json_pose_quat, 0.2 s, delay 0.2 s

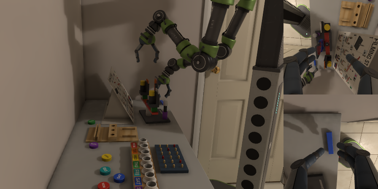R 568 -127 61, 0 0 -100, -70 -71 0, 31, tips 0 -25 146, 12 24 147, -12 24 146. L 483 221 367, 0 0 -100, 77 64 0, 79, tips 0 49 146, 12 -47 147, -12 -47 147. Base. Camera -308 1396 578, 55 -79 -28, -82 -58 2
{"right": {"position": [0.568, -0.127, 0.061], "rotation": [0.001, -0.925, 0.381, 0.000], "gripper": 0.031, "thumb": [0.000, -0.025, 0.146], "index": [0.012, 0.024, 0.147], "middle": [-0.012, 0.024, 0.146]}, "left": {"position": [0.483, 0.221, 0.367], "rotation": [0.002, -0.423, -0.906, -0.001], "gripper": 0.079, "thumb": [0.000, 0.049, 0.146], "index": [0.012, -0.047, 0.147], "middle": [-0.012, -0.047, 0.147]}, "base": [0.000, 0.000, 0.000]}

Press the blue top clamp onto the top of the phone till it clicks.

{"right": {"position": [0.570, -0.124, 0.037], "rotation": [0.000, -0.923, 0.385, 0.001], "gripper": 0.032}, "left": {"index": [0.012, -0.048, 0.147], "middle": [-0.012, -0.048, 0.147]}}
